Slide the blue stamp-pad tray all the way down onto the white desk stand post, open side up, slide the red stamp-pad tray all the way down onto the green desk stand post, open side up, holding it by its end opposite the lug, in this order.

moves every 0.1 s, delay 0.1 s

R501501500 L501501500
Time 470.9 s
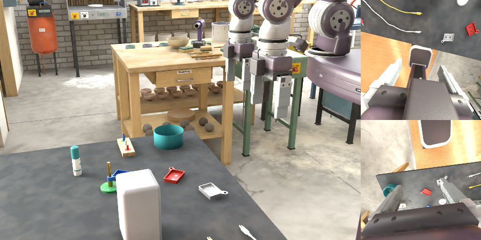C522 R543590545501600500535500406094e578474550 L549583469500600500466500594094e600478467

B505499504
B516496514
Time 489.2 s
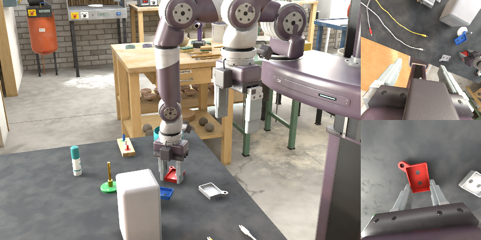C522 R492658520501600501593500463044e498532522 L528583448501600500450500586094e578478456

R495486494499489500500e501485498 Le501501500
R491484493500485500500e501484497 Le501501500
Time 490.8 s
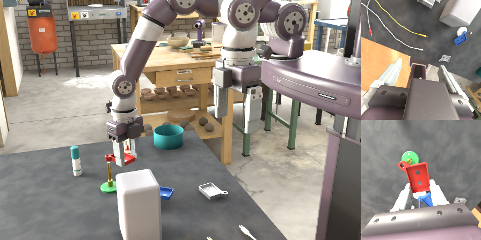C522 R461635505501600502567498574044e500522518 L528583448500600500450500586094e579479456

R501501500
R502502499499500500500
R502503499
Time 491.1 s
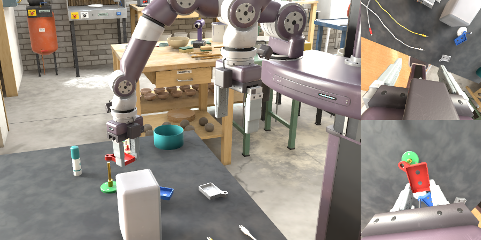C522 R461636505501600502567498574044e500522518 L528583448500600500450500586094e579479456

R502504500498500500500
R502504500
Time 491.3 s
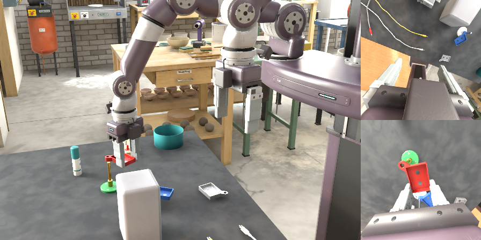C522 R461636505501600501567499574044e499523518 L528583448501600500450500586094e579479456

R502504500
R501504500
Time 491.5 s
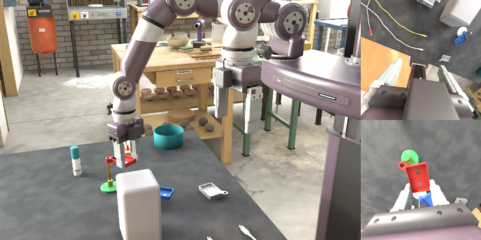C522 R461637505501600499567500574044e499523519 L528583448501600500450500586094e579479456

R501504500
R501503500
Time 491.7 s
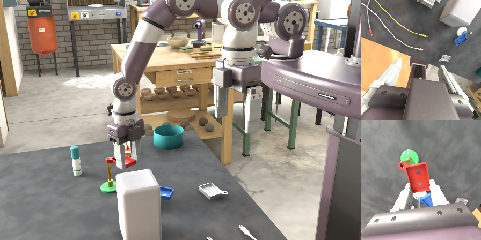C522 R461638505501600499567500574044e499524519 L528583448501600500450500586094e579479456

R501502500
hold
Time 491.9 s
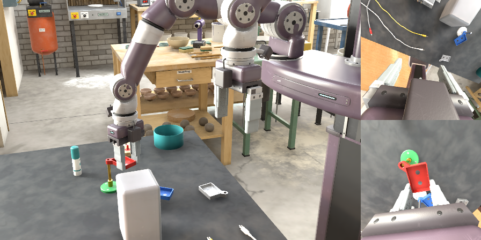C522 R461638505501600499567500574044e499525519 L528583448501600500450500586094e579479456

hold
R502506500
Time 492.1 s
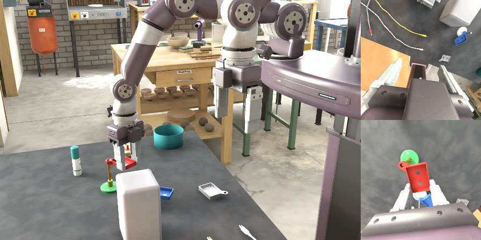C522 R461639505501600499567500574044e499525519 L528583448501600500450500586094e579479456

R502513500
R501516500
